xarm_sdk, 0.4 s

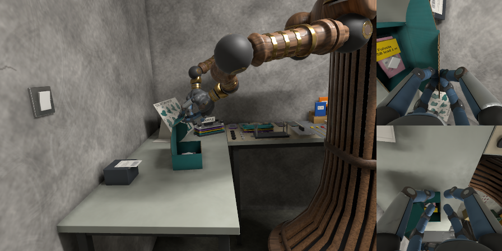R 655 -234 974, -3 26 -96, -75 64 19, 39, tips 0 -29 179, 29 0 179, 0 29 179, -30 0 179. L 714 1 1033, 85 -14 -51, 44 73 52, 3, tips 0 11 177, 11 -1 177, 1 -11 177, -11 1 177. Base. Camera 531 1136 1236, 13 -97 -21, -99 -12 -8
right.set_servo_cartesian([654.8, -233.5, 973.9, 168.7, 10.3, -132.4])
right.set_gripper_position(171)
right.move_thumb(0.0, -29.5, 178.8)
right.move_index(29.3, -0.1, 178.5)
right.move_middle(0.3, 29.4, 179.1)
right.move_ring(-29.8, -0.3, 178.8)
left.set_servo_cartesian([713.7, 1.3, 1033.2, 134.5, 42.8, 114.2])
left.set_gripper_position(11)
left.move_thumb(0.0, 11.2, 177.1)
left.move_index(10.9, -0.8, 177.0)
left.move_middle(0.7, -11.0, 177.3)
left.move_ring(-10.6, 0.9, 177.1)
base.move(0.0, 0.0, 0.0)

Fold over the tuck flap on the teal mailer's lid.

right.set_servo_cartesian([655.0, -233.7, 973.9, 168.8, 10.2, -132.4])
right.set_gripper_position(174)
right.move_thumb(0.0, -29.6, 178.8)
right.move_index(29.4, -0.1, 178.5)
right.move_middle(0.2, 29.9, 179.1)
right.move_ring(-29.7, -0.8, 178.8)
left.set_servo_cartesian([721.8, 2.8, 1043.2, 149.5, 37.2, 124.0])
left.set_gripper_position(0)
left.move_thumb(0.0, -9.8, 162.5)
left.move_index(-20.3, 0.3, 152.9)
left.move_middle(0.1, 21.1, 153.2)
left.move_ring(21.0, 0.0, 153.2)
base.move(0.0, 0.2, 0.0)
